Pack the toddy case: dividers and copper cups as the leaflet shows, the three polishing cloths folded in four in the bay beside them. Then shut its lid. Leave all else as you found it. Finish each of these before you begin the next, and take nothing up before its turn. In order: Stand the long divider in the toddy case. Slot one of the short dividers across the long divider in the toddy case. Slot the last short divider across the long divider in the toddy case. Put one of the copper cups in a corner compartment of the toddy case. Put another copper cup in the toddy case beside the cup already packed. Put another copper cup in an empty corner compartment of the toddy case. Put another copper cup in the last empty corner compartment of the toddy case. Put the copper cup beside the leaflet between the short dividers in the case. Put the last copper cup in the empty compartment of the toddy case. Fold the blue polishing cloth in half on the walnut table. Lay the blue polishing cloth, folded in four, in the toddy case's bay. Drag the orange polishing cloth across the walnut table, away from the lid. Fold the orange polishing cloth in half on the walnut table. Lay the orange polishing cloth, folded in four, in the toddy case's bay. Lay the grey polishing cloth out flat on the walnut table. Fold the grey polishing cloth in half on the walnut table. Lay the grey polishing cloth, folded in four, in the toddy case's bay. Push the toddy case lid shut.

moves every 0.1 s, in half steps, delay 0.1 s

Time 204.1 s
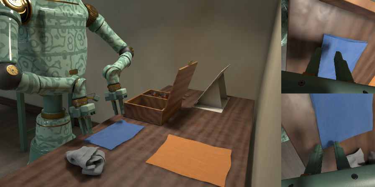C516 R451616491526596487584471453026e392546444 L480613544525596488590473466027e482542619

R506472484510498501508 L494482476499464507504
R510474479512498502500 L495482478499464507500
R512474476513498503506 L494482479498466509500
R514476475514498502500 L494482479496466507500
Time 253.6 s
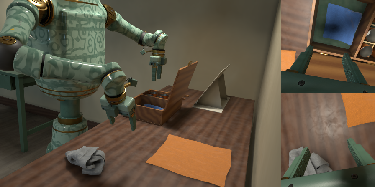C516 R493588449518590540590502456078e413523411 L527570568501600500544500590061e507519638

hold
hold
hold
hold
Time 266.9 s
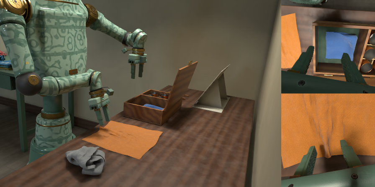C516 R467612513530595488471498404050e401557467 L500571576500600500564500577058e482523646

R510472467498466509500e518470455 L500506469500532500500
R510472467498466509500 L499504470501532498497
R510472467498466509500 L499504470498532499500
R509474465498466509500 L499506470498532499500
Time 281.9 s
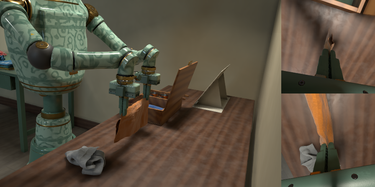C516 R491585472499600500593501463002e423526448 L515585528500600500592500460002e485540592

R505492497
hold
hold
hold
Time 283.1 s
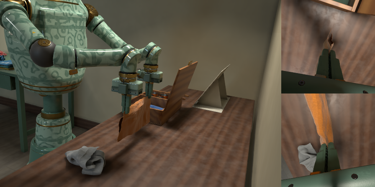C516 R493584471499600500593501463002e424526450 L516584527500600500592500460002e485539591

R521514491 L522516493
R512522495 L512522495
R500528500 L500526500
R485532505500500497500 L486530507500500497500
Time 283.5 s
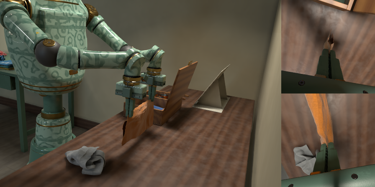C516 R496588470499600500593501463002e426527453 L520588525500600500592500460002e484539588

R477532509 L478532510
R471532512498500496500 L471530512498500496500
R471530512497500495500 L471530512497500495500e475530526
R468528512497500495500 L470528514496500492500
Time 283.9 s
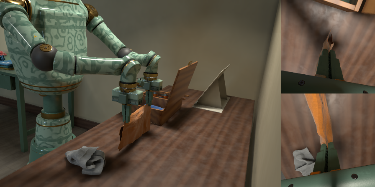C516 R492595472502600499593498463002e421532451 L515594527503600499592497460002e481545593

R467528514498500493500 L470528514496500492500
R468528512496500492500 L470528514496500492500
R470530514496500492500 L471528512498500493500
R470530514498500493500 L470528514498500493500
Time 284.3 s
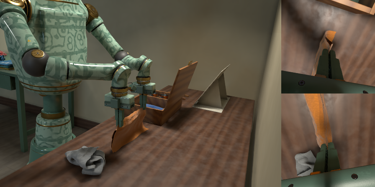C516 R485601474507600497593492463002e414536448 L509601530508600497591491460002e476550599

R468528512498500493500 L470528514496500492500
R470528511496500492500 L468528512496500492500
R470528514496500492500 L471528512496500492500
R468528512495500493500 L471528512496500492500
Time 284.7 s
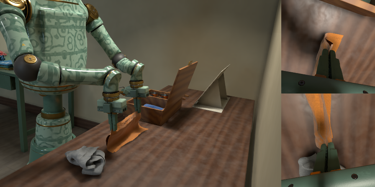C516 R480606477512599495592487463002e409539447 L504606532513599495591486460002e473553604

R470528514495500493500 L470528514496500492500
R471528512496500492500 L470528514496500492500
R470528511496500492500 L470528514498500493500
R468528512496500492500 L471528512498500493500
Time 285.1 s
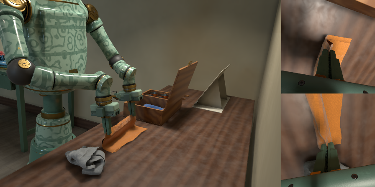C516 R473612480518598492591481463002e402544447 L497612535519598492590479461002e467556610

R468528512496500492500 L471528512496500492500
R470528511496500492500 L470528514496500492500
R470528514496500492500 L470526514496500492500
R470526514498500493500 L470526514498500493500
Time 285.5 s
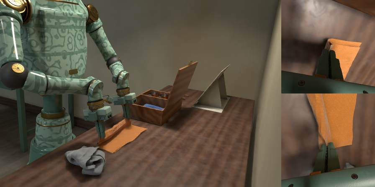C516 R467618483523597490590474464002e396547447 L490618538524596490588474461002e462558615

R468524512497500495500 L469524515498500493500
R470518511 L468518512
R471512512 L471512512
R478506507 L478506510
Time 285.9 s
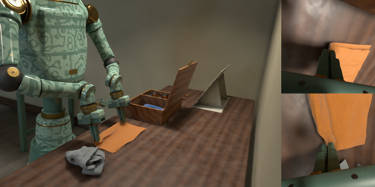C516 R461623485527596488589471464002e391549448 L484623541528595488587470462002e458560618

R485506505 L486504507
R492502504
hold
hold
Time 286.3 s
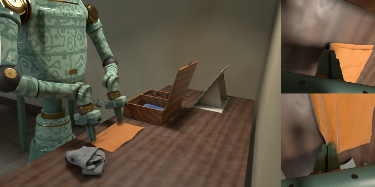C516 R458624487526596488589471464002e390550448 L482624542528595488587470462002e457560619

hold
R500500500500500500524 L499498502500500500524
hold
hold
L498500499
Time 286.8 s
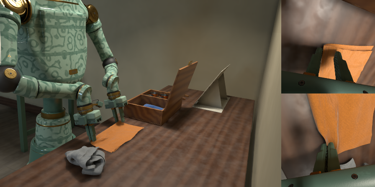C516 R458624486526596488589471464002e390550448 L482623542527595488587470462026e457560619

hold
hold
hold
hold
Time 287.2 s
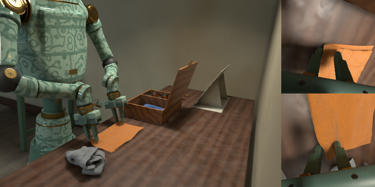C516 R458624486526596488589471464026e390550448 L481623542527595488587470462026e457560619

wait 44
R497492500 L496484502
R496486502 L492468504
R495478503 L490458502500504500500
R492472504 L493456496503512500503
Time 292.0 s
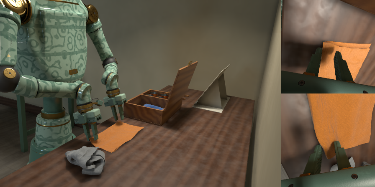C516 R457621487526596488589471464026e389550447 L480618542527595488587470461026e457560621

R492466501 L500464484504522501500
R493464496503500500504 L505474475506530502500
R495464490506500502500 L506480471507534504500
R495466485507500504504 L507480470507534504503
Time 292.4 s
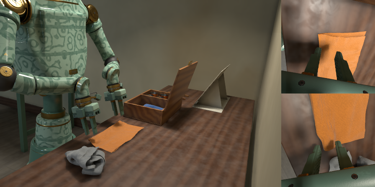C516 R456614486526596490589472464030e388547444 L481612538523596487578473444029e462558617

R497468482509500505500 L509480471507534504500
R498468477510500503504 L509480471506534502500
R501468477510500503500 L509480471506534502500
R500468479510502503504 L508480472506534502504
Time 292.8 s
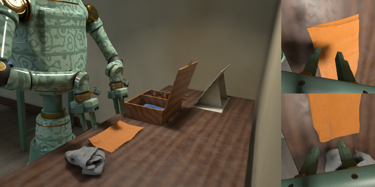C516 R456607482524597497590477462038e386542438 L483608532518597487562478425032e467556612

R500468479512502505500 L508480472507534504500
R499466476510502503504 L506480471506536502500
R498468477509500505500 L506480471506536502500
R498468477509500505504 L508480472506534502504
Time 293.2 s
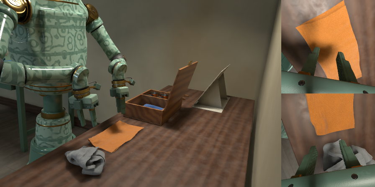C516 R455601477521598503590482460046e384537434 L484604526513598487541483410036e472553605

R500468479510500503500 L508480472507534504500
R499468476510502503503 L508480472507534504500
R499466476510502503500 L508480472506534502500
R500466479512500505505 L509480474506534502504
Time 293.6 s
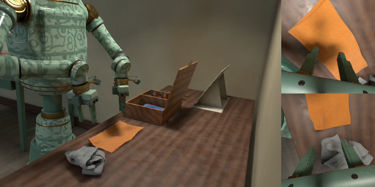C516 R455594472518598510590488458053e383532430 L486600520508599490518489402040e477549598

R500466479512500505500 L509480474506534502500
R500468479510500503504 L508480472506534502500
R499468476510502503500 L508480472506534502500
R498468477510502503504 L508480472507534504504
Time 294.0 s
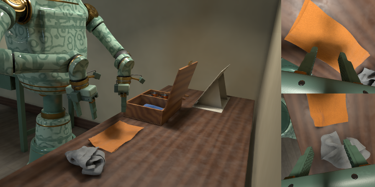C516 R455587467516597518590493457062e381527427 L488597515504600494494494400044e480545590

R498468477509500505500 L508480472507536504500
R500468479509500505500 L508480475506534502500
R501470480510502503500 L507482477504530501500
R500474484509500502503 L507486480504526501500
